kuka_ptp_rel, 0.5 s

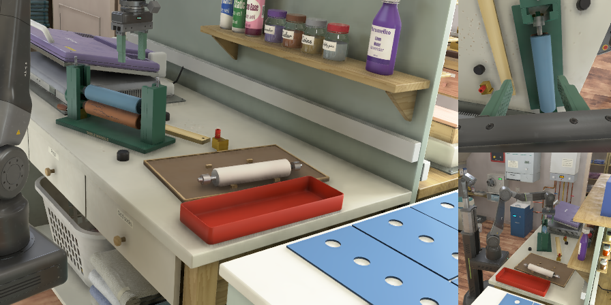R joints -23 22 63 0 95 -74, 527 130 230, 0 -1 -100, -99 -13 0, 64. Torso joints 354. Camera -444 -1162 570, 69 64 -35, 70 -71 7

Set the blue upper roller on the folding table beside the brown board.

PTP_REL {A1 -4.65, A2 -0.20, A3 11.68, A4 0.33, A5 -11.65, A6 2.46}
